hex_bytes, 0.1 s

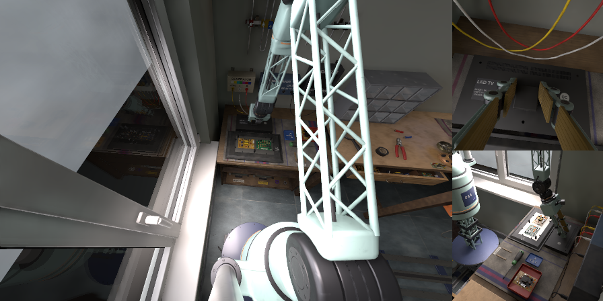R 211 811 792, 5 85 53, 100 0 -9, 47. Camera 882, 0 84 54, 100 0 0

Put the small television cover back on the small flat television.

85E7FF76B800800800C98
